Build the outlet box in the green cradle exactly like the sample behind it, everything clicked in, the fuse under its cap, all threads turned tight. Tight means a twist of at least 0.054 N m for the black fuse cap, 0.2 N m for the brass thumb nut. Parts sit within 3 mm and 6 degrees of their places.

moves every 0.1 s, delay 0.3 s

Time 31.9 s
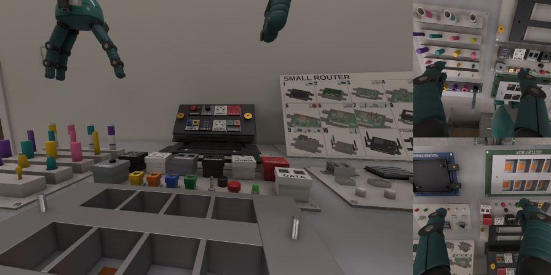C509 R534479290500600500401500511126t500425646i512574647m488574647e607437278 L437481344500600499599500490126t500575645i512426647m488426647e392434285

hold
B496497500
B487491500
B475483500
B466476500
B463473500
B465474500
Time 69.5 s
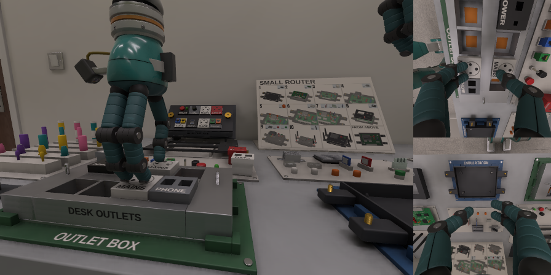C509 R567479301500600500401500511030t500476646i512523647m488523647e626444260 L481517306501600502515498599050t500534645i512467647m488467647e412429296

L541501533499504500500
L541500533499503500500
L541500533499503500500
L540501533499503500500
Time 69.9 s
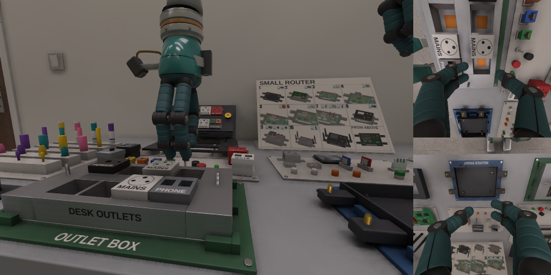C509 R567480301500600500401500511030t500476646i512523647m488523647e625444260 L497514319500600501520499598049t500534645i512468646m488468647e430431303

L537503532500503500500
L525510521500502500500
L512516510
L503512505
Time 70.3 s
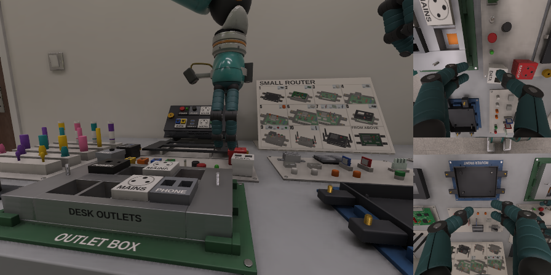C509 R567480301500600500401500511030t500476646i512523647m488523647e625444260 L515515333500600498525502597049t500534645i512468646m488468646e450439308

hold
L500500500
hold
L500500500
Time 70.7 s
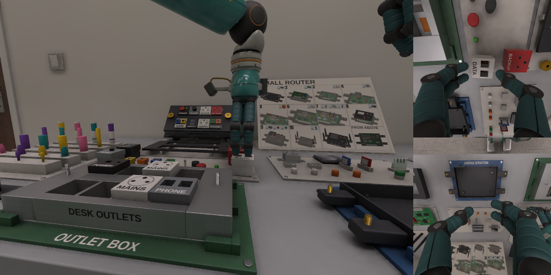C509 R567480301500600500401500511030t500476646i512523647m488523647e626444260 L520520338499600498526502597049t500534645i512468646m488468646e454443309

hold
hold
L500507500500501500500
L500512500
L500512500
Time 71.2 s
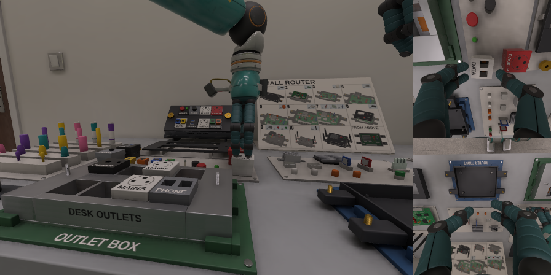C509 R567480301500600500401500511030t500476646i512523647m488523647e626444260 L520520338500600498526502597049t500534645i512468646m488468646e454443309

L500508500
L500504500
hold
Lt500497500i500504500m500504500
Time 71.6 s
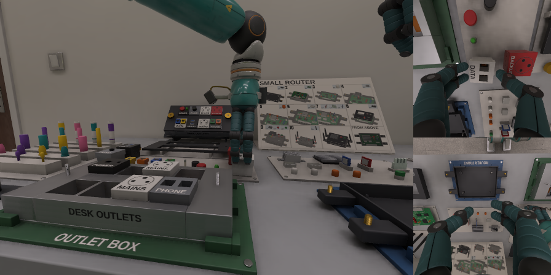C509 R567480301500600500401500511030t500476646i512523647m488523647e626444260 L520524338500600498527502596049t500534645i512468646m488468646e454445309

Lt500496500i500505500m500505500
hold
Lt500496500i500503500m500503500
Lt500495499i500504499m500504499
Lt500488497i500509498m500509498
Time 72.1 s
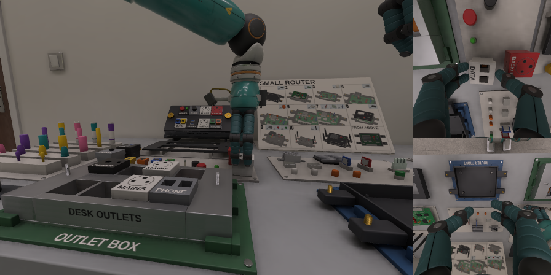C509 R567480301500600500401500511030t500476646i512523647m488523647e626444260 L520524338500600498527502596043t500531645i512471646m488471647e454445310

L500499500t500483495i500513496m500513496
L500489500i500513497m500513497
L499477499t500483496i500514497m500514497
L492468495t500483495i500513497
L481467490500499500500
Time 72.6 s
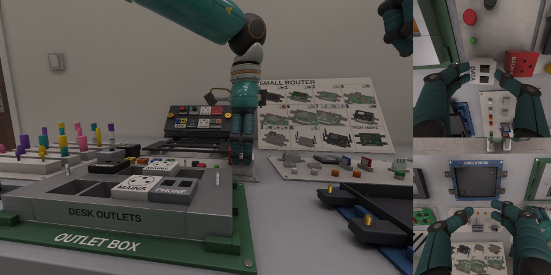C509 R567480301500600500401500511030t500476646i512523647m488523647e626444260 L520523338499600498527502596040t500529645i512472646m488473646e454444309

L469478484500498500500e466477492
L460492479500498500500e458481491
L456499477500498500500e455487491
L457500477499498500500e456490489
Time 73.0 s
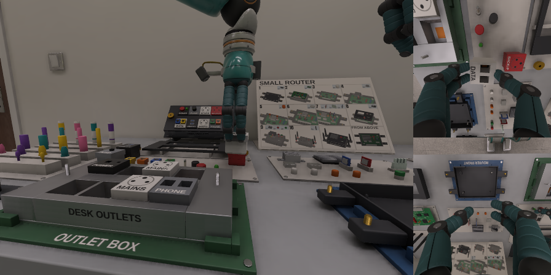C509 R567480301500600500401500511030t500476646i512523647m488523647e626444260 L512510333500600499525501597040t500529645i512472646m488473646e444435306

L457501476499497500500
L456501476
L457500477500498500500
L457500477499497501500
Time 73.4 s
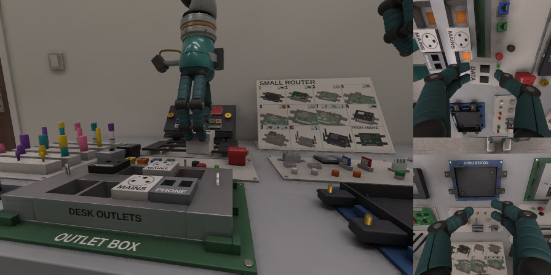C509 R567479301500600500401500511030t500476646i512523647m488523647e626444260 L493510323500600499522501598040t500529645i512473646m488473646e424430301

L456500477499497501500
L457500477
L457500477500498500500e460506471
L460502478500497501500e464507471
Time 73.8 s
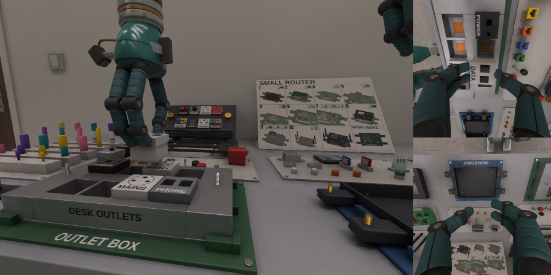C509 R567479301500600500401500511030t500476646i512523647m488523647e626444260 L473510312500600499518501598040t500529645i512473646m488473646e404430292

L474508486e477508482
L489514494e492507496
L498511499499500500500
L500504501
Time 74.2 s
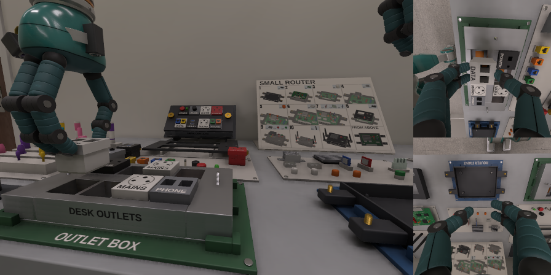C509 R567479301500600500401500511030t500476646i512523647m488523647e626444260 L457511304500600499515501599040t500529645i512473646m488473646e389434281

hold
L500500500
hold
hold
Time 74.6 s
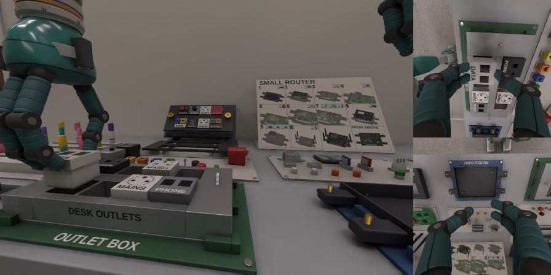C509 R567479301500600500401500511030t500476646i512523647m488523647e626444260 L456514303500600498515502599040t500529645i512473646m488473646e388435281

L500503500
L500508499499500500500
L500511499
L500512500
L500512500
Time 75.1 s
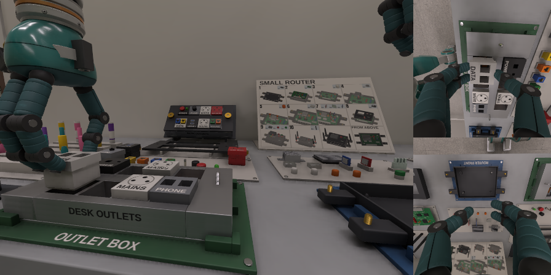C509 R567479301500600500401500511030t500476646i512523647m488523647e626444260 L456515303500600498515502599040t500529645i512473646m488473646e388435281

L500510500t500487497i500510498m500510498
L500506500t500496499i500503499m500503499
Lt500501500i500499500m500499500
L500501500t500502500i500498500m500498500
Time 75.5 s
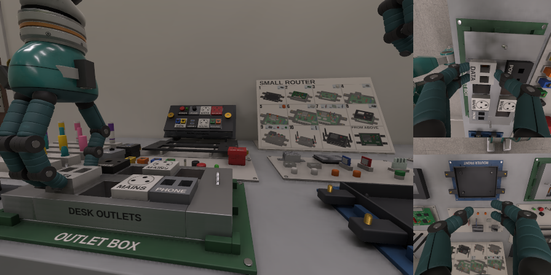C509 R567479301500600500401500511030t500476646i512523647m488523647e626444260 L456521303500600497515503599040t500529645i512472646m488473646e389437283

Lt500503500i500497500m500497500
hold
Li500498500
Li500498500m500498500
L500498500501500500500m500498500
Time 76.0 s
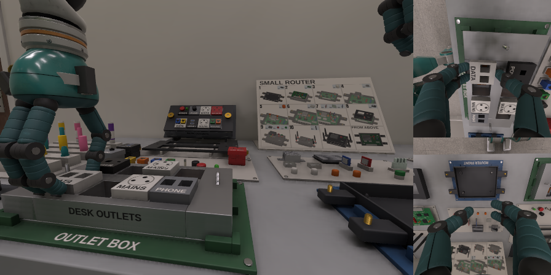C509 R567479301500600500401500511030t500476646i512523647m488523647e626444260 L456522303500600497515502599046t500533645i512469646m488469647e389437284

L500492500503500500500
L501487502505500500500t500501500
L502488509504500500500
L502494516
L502501513e505497504
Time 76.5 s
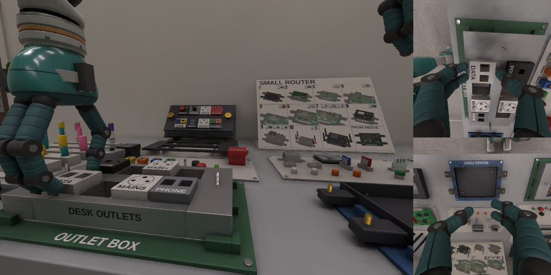C509 R567479301500600500401500511030t500476646i512523647m488523647e626444260 L456519303500600501515499599049t500533645i512468646m488467647e388436282

L501507507
L501510502
L500512500
L500512500i500499501
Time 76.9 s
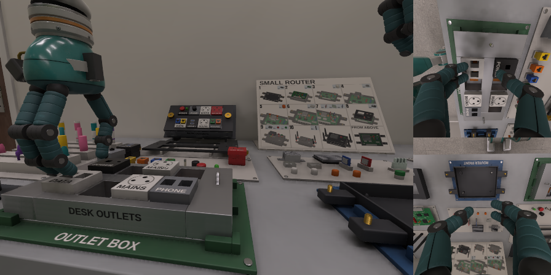C509 R567479301500600500401500511030t500476646i512523647m488523647e625444260 L457518308500600503515497599049t500534645i512468646m488467647e390436284

hold
Lm500498502
Li500497502
L500509501i500497503m500498503
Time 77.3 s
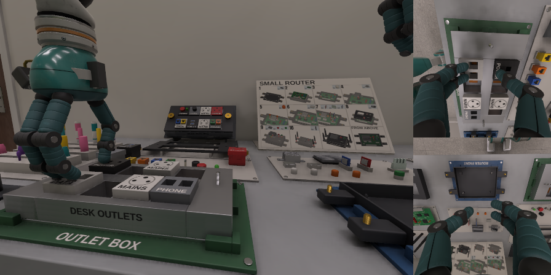C509 R567479301500600500401500511030t500476646i512523647m488523647e626444260 L457519308500600502515498599048t500534645i512469645m488468645e391436285

L500504501m500497503
L501497502t500501500i500495503m500496503
L505490504m500496502
L511484508m500498500
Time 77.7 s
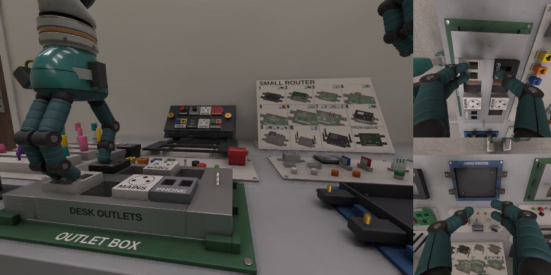C509 R567479301500600500401500511030t500476646i512523647m488523647e626444260 L457519308500600501516499599049t500534645i512468645m488468645e391436285

L525488517i500501499m500501499
L538496528500501500500e539490527
L544500533499501500500e547493530
L544500533499501500500e546499527
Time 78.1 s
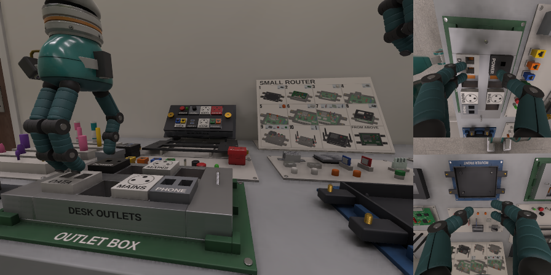C509 R567479301500600500401500511030t500476646i512523647m488523647e626444260 L461514311500600503515497599053t500535645i512464648m488464648e396434288

L545500532e546503524
L544500532500501499500e546506521
L543500532
L543500533499501500500
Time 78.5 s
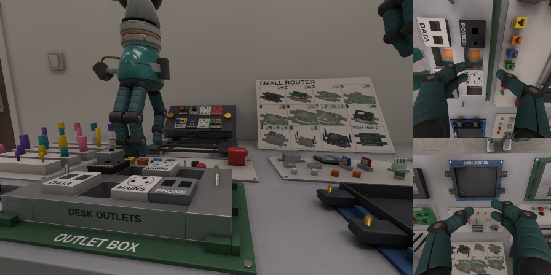C509 R567480301500600500401500511030t500476646i512523647m488523647e625444260 L478514324500600501516499599052t500535645i512466647m488466647e411432297

L544500533
L543500532500501500500
L542500532
L540502531500501500500
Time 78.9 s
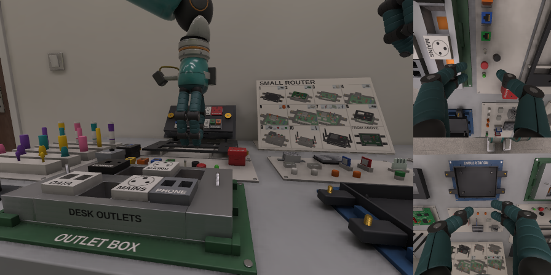C509 R567480301500600500401500511030t500476646i512523647m488523647e626444260 L500514340500600499518501598052t500535645i512466647m488466647e438438308

L528509522
L514517512
L504513505
L501505502
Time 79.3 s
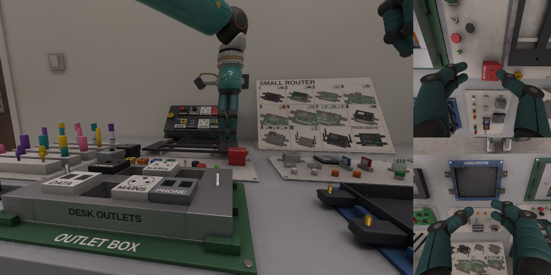C509 R567480301500600500401500511030t500476646i512523647m488523647e625444260 L516515352499600498520502598052t500535645i512466647m488466647e456446309

hold
hold
hold
L499506501500500499500
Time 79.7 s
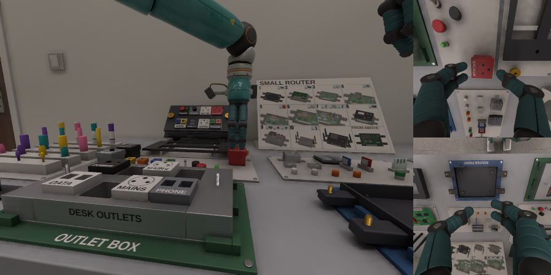C509 R567480301500600500401500511030t500476646i512523647m488523647e625444260 L520520355500600499520501598052t500535645i512466647m488466647e462451310

L500513501
L500513500
L500508500
hold
hold
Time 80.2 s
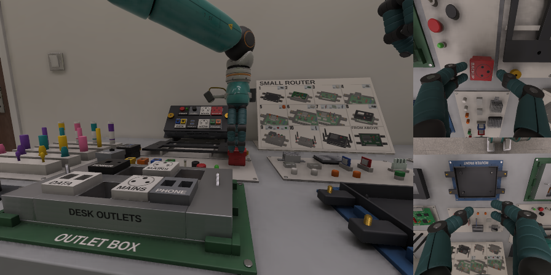C509 R567480301500600500401500511030t500476646i512523647m488523647e626444260 L520523355500600499520501598052t500535645i512466647m488466647e462453310

Lt500496501i500505500m500505500
Li500506500m500506500
Lt500496500
Lt500499499i500502499m500502499
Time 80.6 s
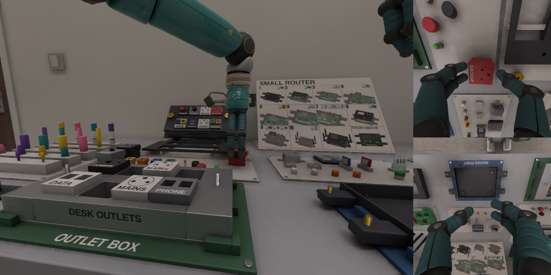C509 R567480301500600500401500511030t500476646i512523647m488523647e626444260 L520525355500600499520501598052t500535645i512466647m488466647e462453310

Lt500493499i500505499m500505499
Lt500487497i500510498m500510498
Lt500481495i500514497m500514497
hold
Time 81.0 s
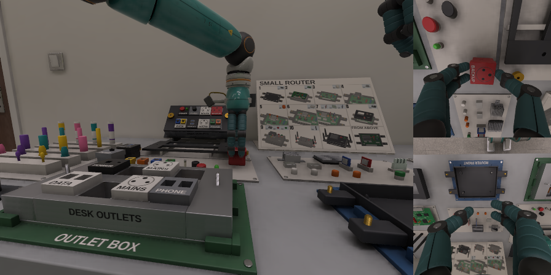C509 R567480301500600500401500511030t500476646i512523647m488523647e626444260 L520525355500600499520501598043t500531645i512471647m488471647e462453310

L500499500t500482494i500514496m500514496
L500490499
L500478498t500482495
L496468493
L490466484
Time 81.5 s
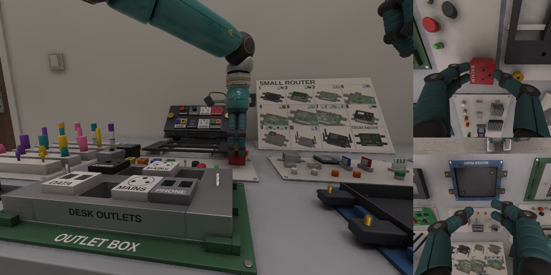C509 R567480301500600500401500511030t500476646i512523647m488523647e626444260 L520523355500600499520501598040t500529645i512472647m488472647e462452310

L482477473500499500500e470470496
L476491464
L474499460499498500500
L474500459
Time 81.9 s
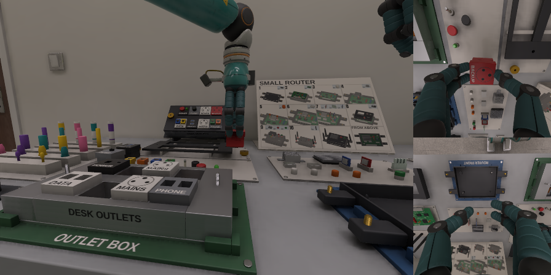C509 R567480301500600500401500511030t500476646i512523647m488523647e626444260 L515510348500600499519501598040t500529645i512472647m488472647e453441308

L473500459499499501500
L474500459500499501500
L474501460500498500500e470486488
L476502463e474488488
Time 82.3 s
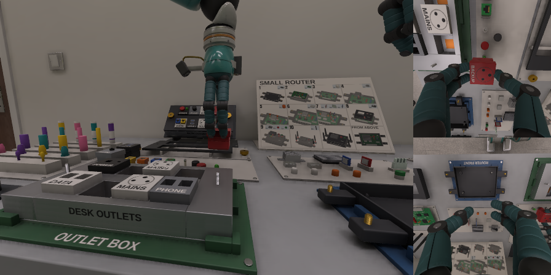C509 R567479301500600500401500511030t500476646i512523647m488523647e626444260 L505510333500600499517501599040t500529645i512472647m488472647e440435306

L485508476
L494515490499500501500
L498511498
L500504500499500500500
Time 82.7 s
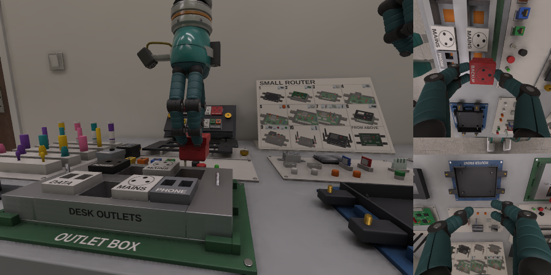C509 R567479301500600500401500511030t500476646i512523647m488523647e626444260 L495511316500600500515500599040t500529645i512472647m488472647e426429301

hold
hold
hold
L500504500
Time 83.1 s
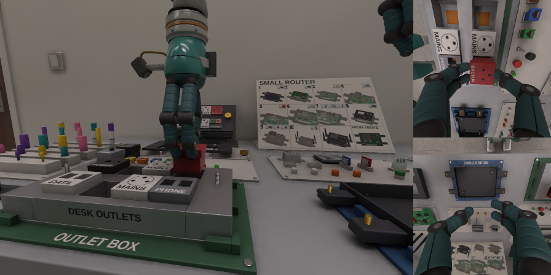C509 R567479301500600500401500511030t500476646i512523647m488523647e625444260 L494514315500600499515501599040t500529645i512472647m488472647e425430301

L499509499
L499511499
L500512500
L500512500
L500511500t500487496i500511497m500511497
